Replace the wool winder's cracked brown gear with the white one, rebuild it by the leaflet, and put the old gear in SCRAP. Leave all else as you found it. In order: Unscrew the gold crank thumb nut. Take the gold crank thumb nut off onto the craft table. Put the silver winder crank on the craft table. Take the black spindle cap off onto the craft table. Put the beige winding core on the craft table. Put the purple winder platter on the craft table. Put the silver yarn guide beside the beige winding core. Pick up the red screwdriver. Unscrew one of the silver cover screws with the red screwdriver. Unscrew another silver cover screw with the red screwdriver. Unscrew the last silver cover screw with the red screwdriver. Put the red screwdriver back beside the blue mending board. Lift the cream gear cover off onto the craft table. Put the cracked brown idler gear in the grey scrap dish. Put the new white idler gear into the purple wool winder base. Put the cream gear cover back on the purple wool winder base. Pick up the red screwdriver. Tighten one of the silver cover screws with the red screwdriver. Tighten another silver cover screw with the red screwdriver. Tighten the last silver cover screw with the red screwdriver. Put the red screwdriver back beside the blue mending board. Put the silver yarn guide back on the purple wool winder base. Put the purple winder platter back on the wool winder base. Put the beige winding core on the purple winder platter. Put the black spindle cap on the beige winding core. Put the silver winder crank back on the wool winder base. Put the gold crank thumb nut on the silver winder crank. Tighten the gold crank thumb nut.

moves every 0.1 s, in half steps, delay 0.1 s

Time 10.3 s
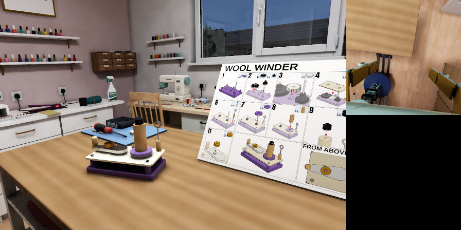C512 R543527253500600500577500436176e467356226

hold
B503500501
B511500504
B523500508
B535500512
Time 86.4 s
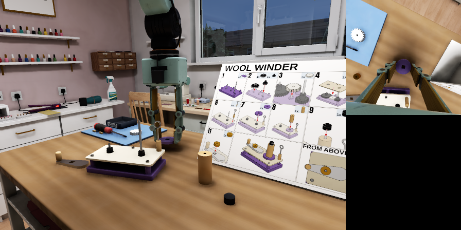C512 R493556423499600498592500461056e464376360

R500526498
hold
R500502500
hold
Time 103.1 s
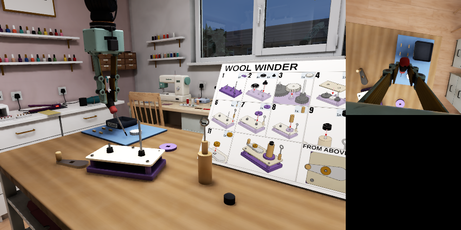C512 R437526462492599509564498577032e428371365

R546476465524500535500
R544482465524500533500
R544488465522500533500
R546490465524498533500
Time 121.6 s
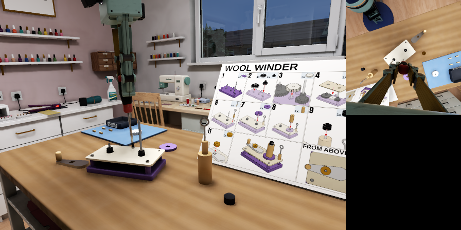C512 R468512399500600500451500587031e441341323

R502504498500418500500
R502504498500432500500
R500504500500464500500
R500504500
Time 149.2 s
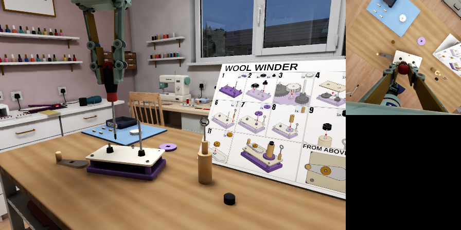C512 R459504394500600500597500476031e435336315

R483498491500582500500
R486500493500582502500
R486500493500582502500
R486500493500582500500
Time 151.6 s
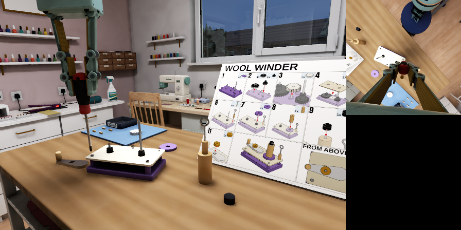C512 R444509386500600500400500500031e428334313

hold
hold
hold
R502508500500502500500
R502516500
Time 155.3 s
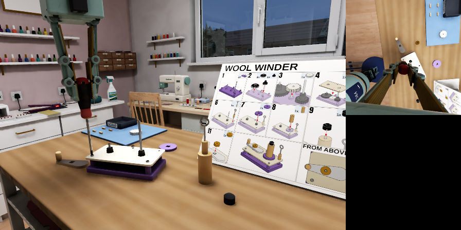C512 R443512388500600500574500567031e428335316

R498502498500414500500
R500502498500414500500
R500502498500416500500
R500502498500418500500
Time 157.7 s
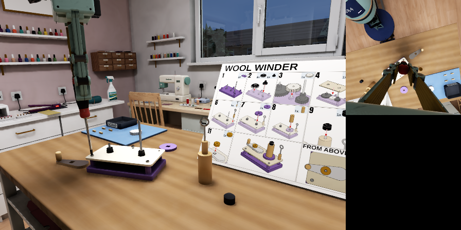C512 R443512387500600499460500592031e428335315

R500500502500582500500
R500500502500582500500
R500500502500582500500
R500500502500582500500
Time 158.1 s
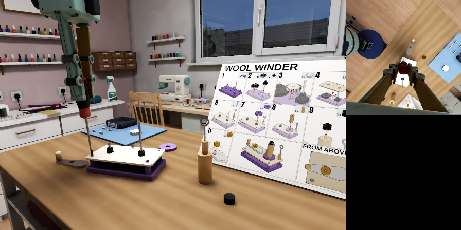C512 R443512387500600500520500598031e428335315

R500500502500582500500
R502500502500582500500
R502498502500582500500
R502498502500582500500
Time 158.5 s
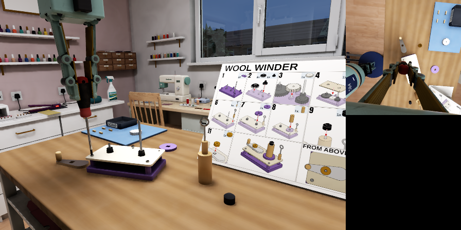C512 R443512388500600500573500568031e428335315

R502500502500582500500
R502500502500582500500
R502500502500582500500
R502498500500582500500
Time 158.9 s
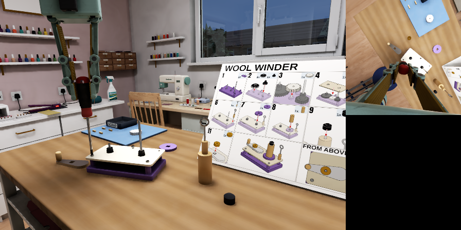C512 R444512388500600500599500514031e428335316

R502500500500582500500
R504500500500582500500
R504500500500582500500
R502500498500582500500
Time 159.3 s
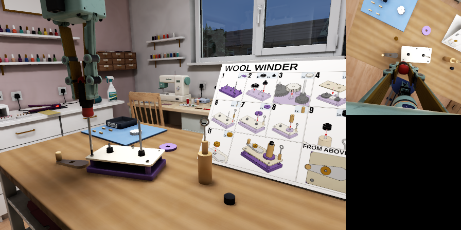C512 R444512388500600500589500455031e429335316

R502498498500582500500
R502498498500582500500
R502500498500582500500
R500500498500582500500
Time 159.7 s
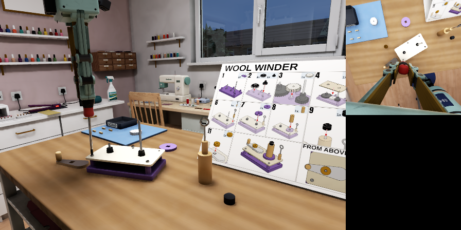C512 R445512387500600500547500412031e429335315

R500500498500582500500
R500500498500582500500
R500500498500582500500
R500500498500572500500
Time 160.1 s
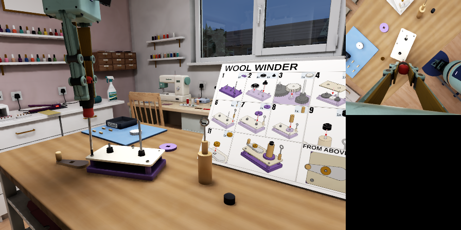C512 R445512387500600500488500401031e429335315

R500504498500542500500
R500506500500504500500
R500504500500460500500
R500504502500430500500
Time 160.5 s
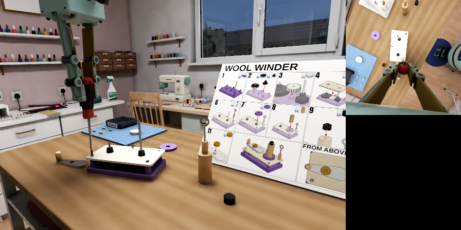C512 R445512387500600500468500405031e429335315

R500504502500418500500
R500502502498416500500
R500502502500416500500
R498502500500416500500
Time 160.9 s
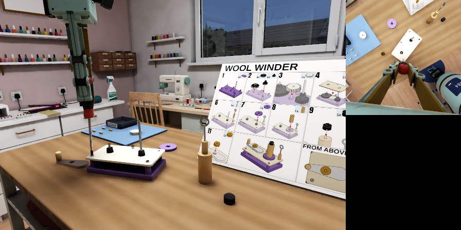C512 R445512388500600500527500404031e429335316

R498502500500418500500
R498504502498418500500
R498504502498416500500
R498502500500416500500
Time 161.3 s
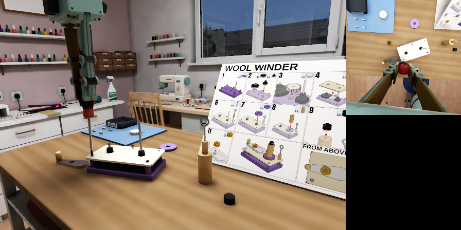C512 R445512388500600500577500436031e429335316

R498502500500416500500
R498504500500416500500
R498504500498418498500
R496504498500418498500
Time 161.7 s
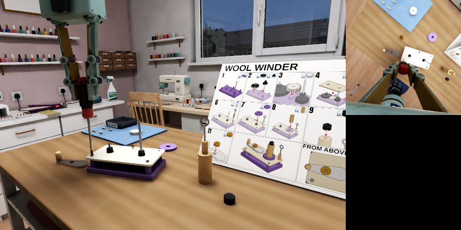C512 R444512388499600500600501493031e429335316

R498504498500418500500
R498504500498418500500
R498504500498416500500
R498504498500416498500
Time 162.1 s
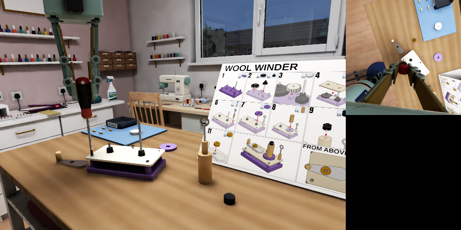C512 R444512388499600500586500551031e429335316

R498504496500416500500
R498504498500418500500
R498504498500418500500
R500502498500418500500
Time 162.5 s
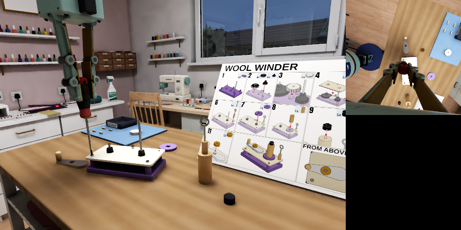C512 R443512387500600500541500591031e428335316

R500502496500416500500
R500504498500416500500
R500504498500418498500
R502504498500418500500
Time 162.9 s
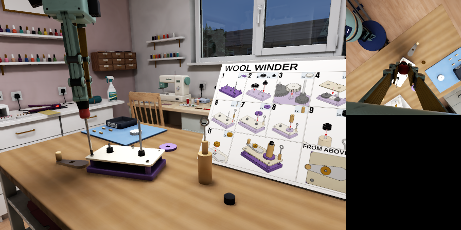C512 R443512387500600500481500598031e428335315

R502502498500418500500
R502502498500418500500
R500502498500418498500
R502502498500418498500
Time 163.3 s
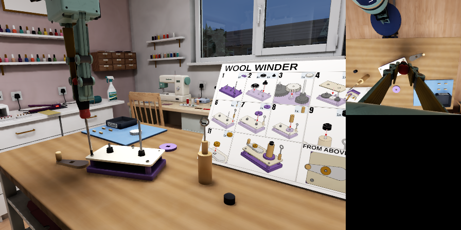C512 R443512387500600500428500570031e428335315

R502502498500432500500
R502502500500464500500
hold
hold
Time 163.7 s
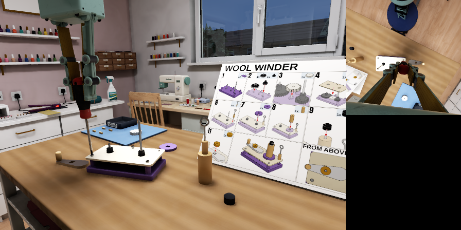C512 R444512386500600500407500537031e429335315

hold
R500500500
R500496500500506500500
R500496500500534500500
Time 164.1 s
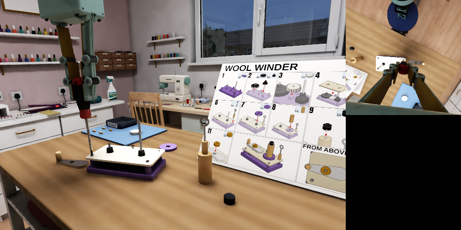C512 R444512386500600500407500538031e428335315

R498496500500566500500
R498500502500582500500
R498500502500582500500
R498500502500582500500
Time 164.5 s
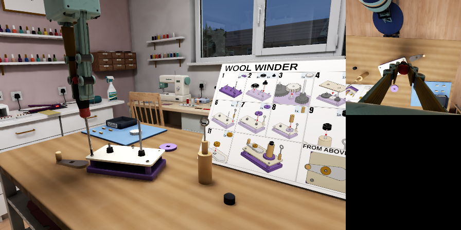C512 R443512386500600500435500576031e428335315

R498498502500582500500
R498500502500582500500
R498500502500582500500
R500500502500582500500
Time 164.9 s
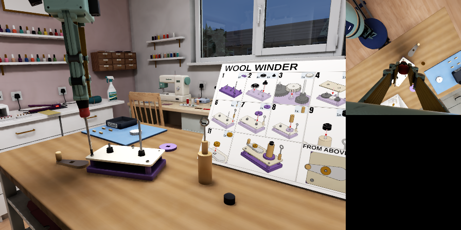C512 R443512387500600500490500599031e428335315

R500498502500582500500
R500500504500582500500
R500500504500582500500
R502500502500582500500
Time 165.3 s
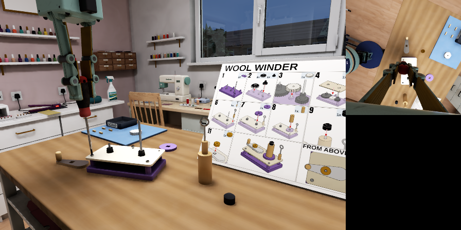C512 R443512387500600500549500587031e428335315

R502498502500582500500
R502498502500582500500
R502500502498582500500
R502500500500582500500
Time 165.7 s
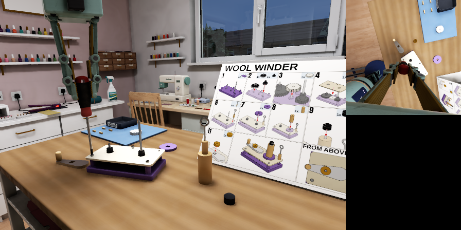C512 R444512388500600500590500543031e428335315

R502500500500582500500
R502500500500582500500
R504500502500582500500
R504500500500582500500
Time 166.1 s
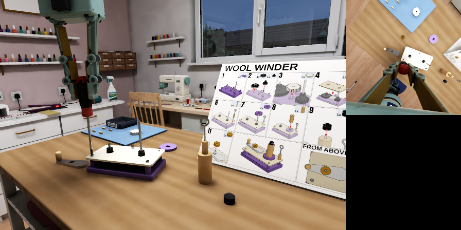C512 R444512388500600500599500484031e428335316

R502498498500582500500
R502500498500582500500
R502500498500582500500
R502500500500582500500
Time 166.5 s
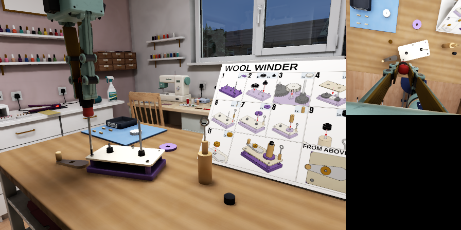C512 R445512388500600500572500430031e429335316

R502498498500582500500
R502500498500582500500
R500500498500582500500
R500500498500582500500
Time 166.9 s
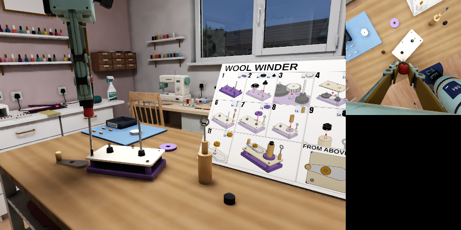C512 R445512387500600500519500402031e429335315

R500500496500582500500
R500500496500572500500
R500504498500542500500
R500506500500504500500
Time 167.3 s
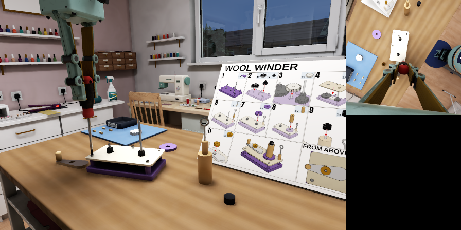C512 R445512387500600500465500406031e429335315

R500506502498462500500
R500504502500430500500
R500504502500418500500
R500504500500416500500
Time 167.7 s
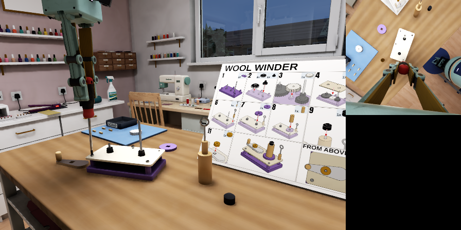C512 R445512387500600500496500400031e429335316

R498504502498416500500
R498504502498416500500
R498504502500416500500
R498504500500414500500
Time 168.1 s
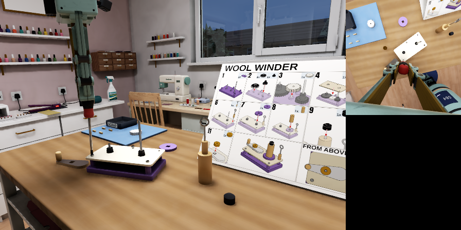C512 R445512388500600500554500416031e429335316

R498504500500416500500
R498504500498416500500
R498504500498416500500
R498504500498416500500
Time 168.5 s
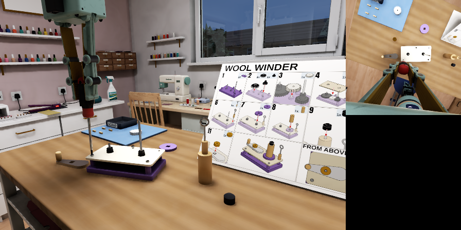C512 R444512388500600500593500462031e429335316

R498504500500416500500
R498504500500414500500
R496504498500416498500
R496504498500416498500
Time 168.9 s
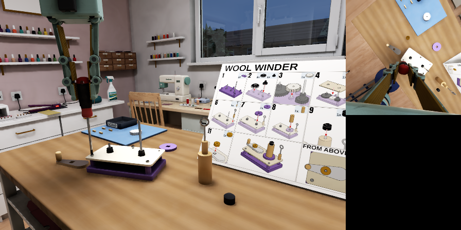C512 R444512388499600500597500522031e429335316

R498504498500416500500
R500504498498416500500
R498504498498416500500
R498504498500414498500
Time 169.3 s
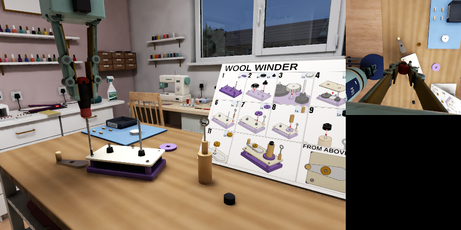C512 R443512388499600500567500574031e429335316

R500504496500414500500
R500504498500416500500
R500504498500416498500
R500504498500416498500
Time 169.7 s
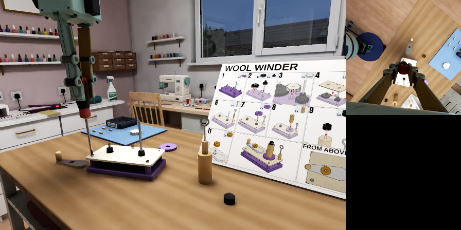C512 R443512387499600500513500599031e428335315

R500504498500416500500
R502504498500416500500
R500502498500416498500
R502502498500414498500
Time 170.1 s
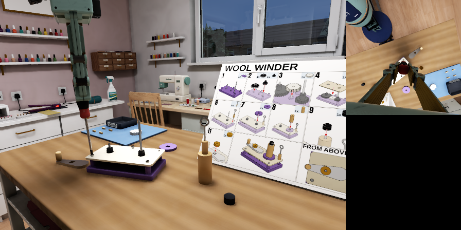C512 R443512387499600500453500588031e428335315

R502502498500416500500
R502504498500416500500
R502504498500432500500
R500504498500464498500
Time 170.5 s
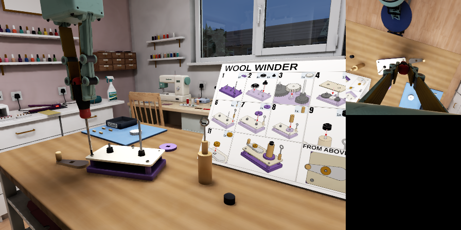C512 R444512386500600500411500546031e429335315

hold
hold
hold
R502500500
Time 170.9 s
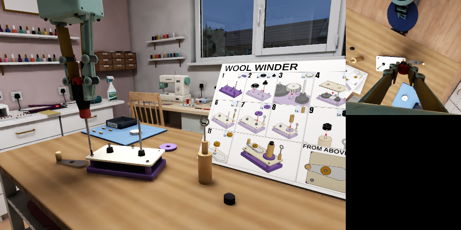C512 R444512386500600500407500538031e428335315

R500496500500504500500
R500496500500534500500
R498496500500566498500
R498498502500580498500
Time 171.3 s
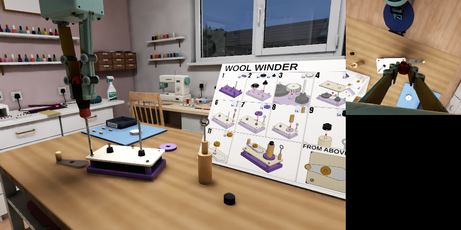C512 R444512386500600500415500553031e428335315

R496500502500582500500
R498500502500582500500
R498500502500582500500
R500500502500582500500
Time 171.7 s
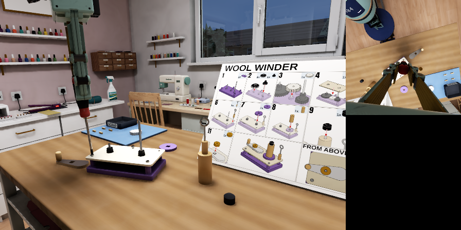C512 R443512387500600500461500592031e428335315

R500500502500582500500
R500500502500582500500
R500500502500582500500
R500500502500582500500
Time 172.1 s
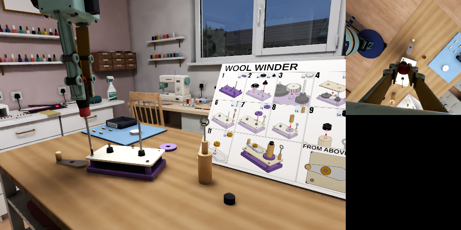C512 R443512387500600500520500598031e428335315

R500500502500582500500
R500500502500582500500
R502500502500582500500
R502500502500582502500
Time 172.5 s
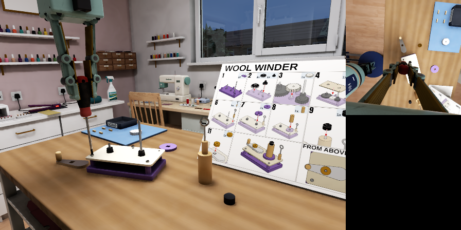C512 R443512388500600500573500568031e428335315

R502500502500582500500
R502500502498582500500
R502498502498582500500
R504498500500582500500
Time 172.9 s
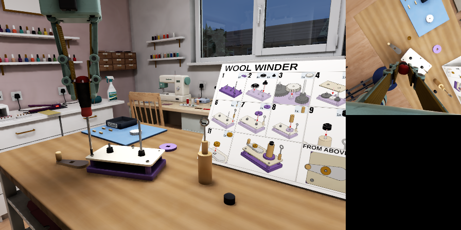C512 R444512388500600500599500514031e428335316

R502500498500582500500
R502500498500582500500
R502500500500582500500
R502500500500582500500
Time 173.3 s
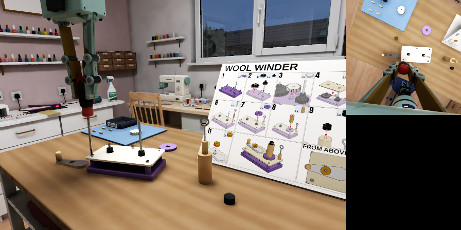C512 R444512388500600500589500455031e429335316

R502500500500582500500
R502498498500582500500
R502498498500582500500
R502500498500582500500
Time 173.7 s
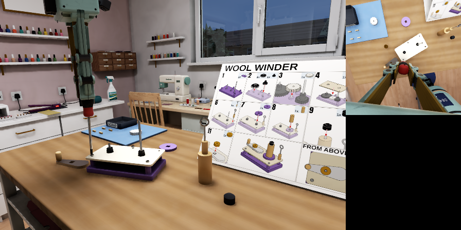C512 R445512388500600500547500412031e429335315

R502500498500582500500
R500500498500582500500
R500500496500582500500
R500502498500572500500
